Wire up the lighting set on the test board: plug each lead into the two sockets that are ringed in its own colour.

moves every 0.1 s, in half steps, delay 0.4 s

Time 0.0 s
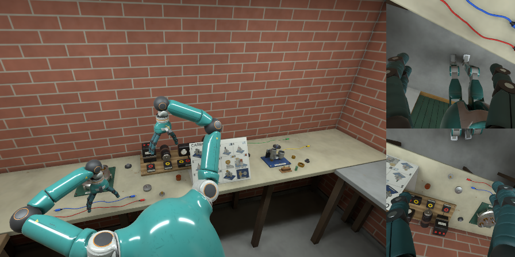C526 R462636472499600500420500440126t500425646i512574647m488574647e525614486 L380707445500600500580500560126t500575645i512426647m488426647e342660381

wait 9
L500498500t500499500i500501500m500501500
L498490500500496502500t500491500i500509500m500509500
L494478501499492506500t500488500i500512500m500512500
L485470503500488508500t500489500i500511500m500511500
L476468505500486508500t500492500i500511500m500511500
L470472507500484508500t500494500i500511500m500511500
L465478508498484510500t500494500i500511500m500511500
L461482508498484510500t500494500i500511500m500511500e506478501
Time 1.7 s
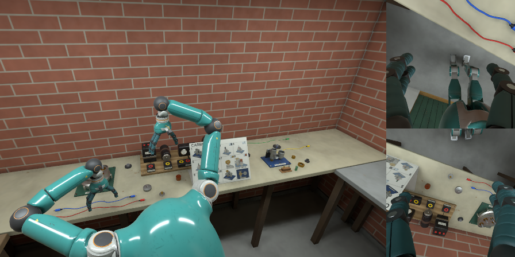C526 R462636472499600500420500440126t500425646i512574647m488574647e525614486 L379705445498600500578501562115t500567646i512435647m488435647e342658381

L461486508500484510500t500493500i500511496m500511496e507470497
L459488509500484510500t500492499i500511491m500511491e505474495
L457492509500484510500t500492500i500513485m500513485
L457492509500486510500t500491496i500511488m500511488e503486503
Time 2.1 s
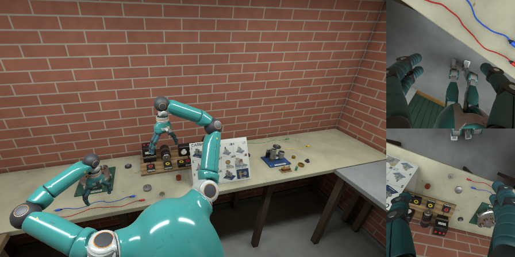C526 R462636472499600500420500440126t500425646i512574647m488574647e525614486 L372698447491600498569507572090t500557646i512449647m488449647e343654382

L459498509498486510500t500491493i500511493m500511493e505484505
L458496511500484510500t500491489i500510497m500510497e505486505
L457498509500484510500t500488487i500506499m500506499e505496505
L457502509500484510500t500490491i500506500m500506500e503498507
